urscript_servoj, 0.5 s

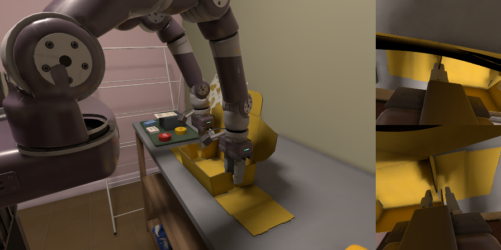R joints -11 48 29 81 0 21 15, 463 -110 907, 0 0 -100, -7 -100 0, 34. L joints -11 50 26 78 -2 20 7, 506 108 918, 9 -1 -100, -9 -100 0, 2. Torso joints 840. Base. Camera 59 -542 1272, 47 82 -33, 86 -51 -3
servoj([-0.1935, 0.8380, 0.5136, 1.4223, 0.0029, 0.3678, 0.2626]) # right
rq_move(162) # right
servoj([-0.1862, 0.8724, 0.4545, 1.3675, -0.0346, 0.3543, 0.1266]) # left
rq_move(250) # left
set_torso([0.840])
set_base([0.000, 0.000, 0.0000])

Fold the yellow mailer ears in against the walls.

servoj([-0.1936, 0.8171, 0.5064, 1.4320, 0.0034, 0.3906, 0.2631]) # right
rq_move(189) # right
servoj([-0.1871, 0.8992, 0.4459, 1.3475, -0.0275, 0.3874, 0.1147]) # left
rq_move(255) # left
set_base([0.000, 0.000, 0.0001])
